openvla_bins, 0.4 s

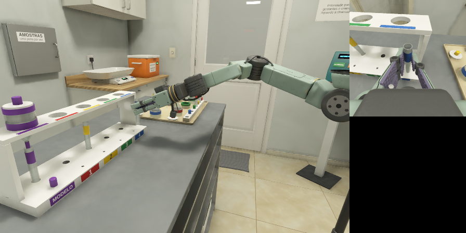R -145 -34 806, -89 31 32, 23 -31 92, 16. Base. Camera 343, 2 -95 -32

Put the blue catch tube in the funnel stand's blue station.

81 134 129 128 125 128 19 128 128 128
